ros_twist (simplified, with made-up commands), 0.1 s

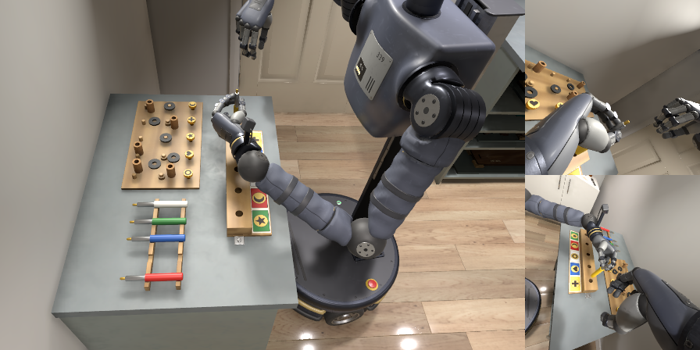R 348 -208 226, 0 0 -100, 69 73 0, 35, tips 15 22 124, 24 72 125, 6 72 125, -10 40 67, -21 39 60. L 422 -87 157, -46 -89 0, -89 46 7, 6, tips 15 -35 124, 23 -56 125, 6 -57 125, -10 -43 56, -22 -42 51. Base. Camera 571 695 829, -19 -61 -77, -98 21 8

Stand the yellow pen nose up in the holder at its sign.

right_twist: {linear: {x: 0.000, y: 0.000, z: 0.000}, angular: {x: 0.00, y: 0.00, z: 0.00}}
right_gripper: {position: 0.036}
right_thumb: {thumb_x: 0.000, thumb_y: 0.000, thumb_z: 0.000}
right_index: {index_x: 0.000, index_y: 0.000, index_z: 0.000}
right_middle: {middle_x: 0.000, middle_y: 0.000, middle_z: 0.000}
right_ring: {ring_x: 0.000, ring_y: 0.000, ring_z: 0.000}
right_little: {little_x: 0.000, little_y: 0.000, little_z: 0.000}
left_twist: {linear: {x: -0.012, y: -0.010, z: -0.014}, angular: {x: 0.00, y: 0.00, z: 0.00}}
left_gripper: {position: 0.000}
left_thumb: {thumb_x: 0.000, thumb_y: 0.000, thumb_z: 0.000}
left_index: {index_x: 0.000, index_y: 0.000, index_z: 0.000}
left_middle: {middle_x: 0.000, middle_y: 0.000, middle_z: 0.000}
left_ring: {ring_x: 0.000, ring_y: 0.000, ring_z: 0.000}
left_little: {little_x: 0.000, little_y: 0.000, little_z: 0.000}
cmd_vel: {linear: {x: 0.000, y: 0.000}, angular: {z: 0.00}}
